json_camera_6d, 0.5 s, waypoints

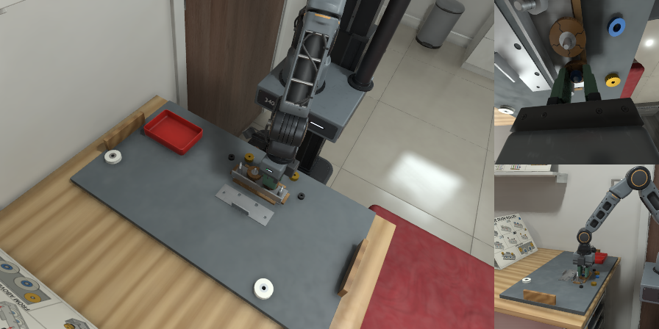R 67 37 842, -12 62 78, 52 -63 58, 22. Camera 726, 12 -61 -78
{"arm": {"position": [0.067, 0.037, 0.842], "rotation": [-0.845, -0.474, 0.247, 0.521, -0.629, 0.577], "gripper": 0.022}}

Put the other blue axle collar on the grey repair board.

{"arm": {"position": [0.068, 0.032, 0.836], "rotation": [-0.845, -0.475, 0.247, 0.522, -0.627, 0.578], "gripper": 0.000}}
